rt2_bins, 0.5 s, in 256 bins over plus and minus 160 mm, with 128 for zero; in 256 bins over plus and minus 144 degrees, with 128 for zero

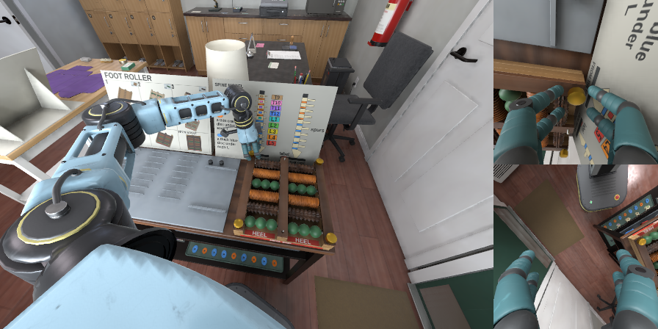R 316 -301 263, 0 0 -100, 16 99 0, 112, tips 19 -66 131, 19 66 131, -19 66 131, -19 -66 131. L 530 280 77, 14 -20 -97, 84 53 1, 33, tips 18 25 131, 19 -25 131, -19 -24 131, -19 25 131. Base. Head 33 49. Camera 118 43 547, 55 36 -75, 55 -84 0

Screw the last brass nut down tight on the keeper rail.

0 128 128 128 128 128 128 0 128 128 128 128 128 128 128 128 128 128 128 128 133 132 128 128 128 181 180 128 128 128 128 128 128 128 128 128 128 128 128 128 128 128 128 128
